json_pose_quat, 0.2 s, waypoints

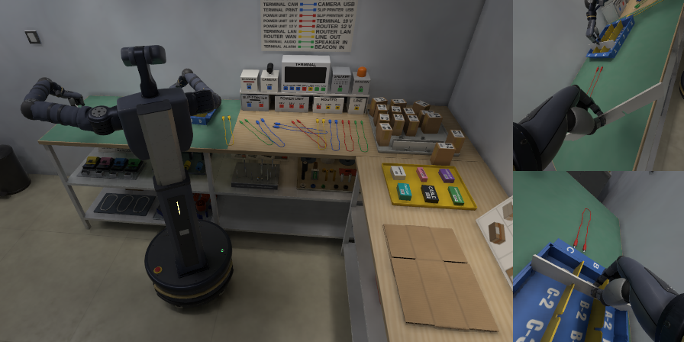R 706 -151 86, 6 3 -100, 61 79 6, 0, tips 16 40 124, 17 53 125, 6 45 63, -10 43 56, -22 42 50. L 578 393 194, 3 -3 -100, -42 91 -4, 0, tips 16 -41 124, 16 -54 125, 6 -45 63, -10 -43 55, -22 -42 51. Base. Camera -1393 10 1091, 74 -25 -62, -34 -94 -3
{"right": {"position": [0.706, -0.151, 0.086], "rotation": [0.024, 0.326, 0.945, 0.023], "gripper": 0.000, "thumb": [0.016, 0.040, 0.124], "index": [0.017, 0.053, 0.125], "middle": [0.006, 0.045, 0.063], "ring": [-0.010, 0.043, 0.056], "little": [-0.022, 0.042, 0.050]}, "left": {"position": [0.578, 0.393, 0.194], "rotation": [0.010, -0.216, 0.976, -0.018], "gripper": 0.000, "thumb": [0.016, -0.041, 0.124], "index": [0.016, -0.054, 0.125], "middle": [0.006, -0.045, 0.063], "ring": [-0.010, -0.043, 0.055], "little": [-0.022, -0.042, 0.051]}, "base": [0.000, 0.000, 0.000]}

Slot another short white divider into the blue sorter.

{"right": {"position": [0.706, -0.151, 0.080], "rotation": [0.022, 0.326, 0.945, 0.025], "thumb": [0.017, 0.049, 0.122], "index": [0.018, 0.044, 0.122], "little": [-0.021, 0.041, 0.052]}, "left": {"thumb": [0.016, -0.049, 0.121], "index": [0.017, -0.046, 0.122], "little": [-0.021, -0.042, 0.051]}}
